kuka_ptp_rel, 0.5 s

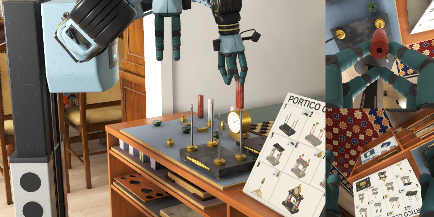R joints 128 73 -85 136 130 -109 -19, 269 -232 424, 0 0 -100, 0 100 0, 112, tips 19 -66 131, 19 66 131, -19 66 131, -19 -66 131. L joints 111 28 -104 104 -79 82 -2, 452 65 292, 10 3 -99, 26 -97 0, 15, tips 19 15 130, 19 -16 130, -19 -5 126, -19 5 126. Torso joints 752. Base. Camera 276 -1463 603, -2 97 -25, 100 1 -2

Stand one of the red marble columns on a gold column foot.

R: PTP_REL {A1 -0.10, A2 0.12, A3 -0.08, A4 0.18, A5 -0.15, A6 0.12, A7 -0.02}
L: PTP_REL {A1 -0.72, A2 -0.20, A3 -1.15, A4 -0.17, A5 -0.89, A6 -1.33, A7 -0.05}
L: GRIP(0.2)
SET_torso({t1 1.1})
